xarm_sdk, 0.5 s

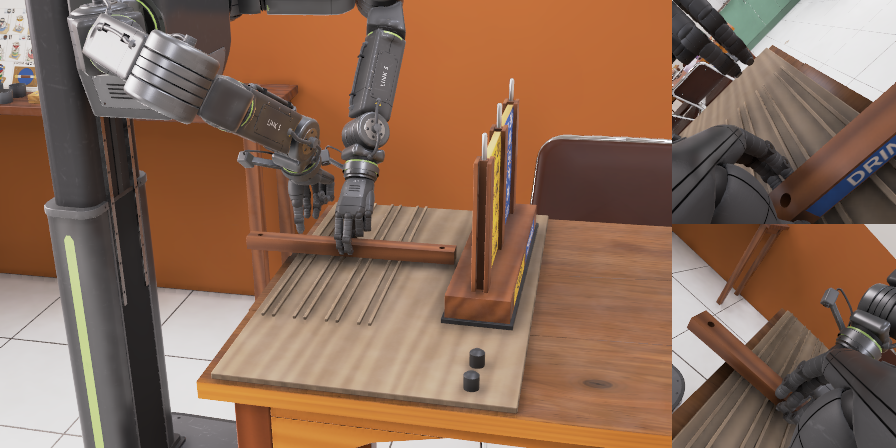R 334 -86 891, 0 0 -100, -4 100 0, 50, tips 13 8 105, 20 70 106, 5 71 105, -9 34 56, -18 33 50. L 374 21 804, 0 0 -100, -4 100 0, 30, tips 12 -17 105, 20 -60 105, 5 -60 105, -8 -36 47, -18 -35 43. Base. Camera 828 -1475 1479, -28 88 -38, 96 29 -3
right.set_servo_cartesian([333.7, -85.7, 890.8, -179.9, 0.0, -178.0])
right.set_gripper_position(526)
right.move_thumb(12.6, 8.1, 104.6)
right.move_index(19.6, 70.4, 105.5)
right.move_middle(5.0, 70.9, 105.0)
right.move_ring(-8.5, 33.9, 55.5)
right.move_little(-17.7, 33.0, 49.8)
left.set_servo_cartesian([374.3, 21.1, 804.0, 180.0, 0.1, -177.8])
left.set_gripper_position(319)
left.move_thumb(12.3, -17.0, 104.6)
left.move_index(19.9, -59.9, 105.4)
left.move_middle(5.2, -59.8, 104.8)
left.move_ring(-8.4, -35.8, 47.2)
left.move_little(-18.4, -35.1, 43.0)
base.move(0.0, 0.0, 0.0)

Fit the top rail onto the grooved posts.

right.set_servo_cartesian([333.9, -85.8, 890.7, -179.9, 0.0, -178.0])
right.set_gripper_position(528)
right.move_thumb(12.7, 8.2, 104.7)
right.move_middle(4.9, 71.1, 105.0)
right.move_ring(-8.6, 33.9, 55.6)
right.move_little(-17.4, 33.1, 49.8)
left.set_servo_cartesian([373.7, 35.3, 841.6, 180.0, 0.1, -177.9])
left.set_gripper_position(490)
left.move_thumb(12.3, -9.0, 104.6)
left.move_index(19.9, -68.9, 105.4)
left.move_middle(5.2, -67.8, 104.9)
left.move_ring(-8.4, -34.4, 53.7)
left.move_little(-17.5, -33.0, 49.1)
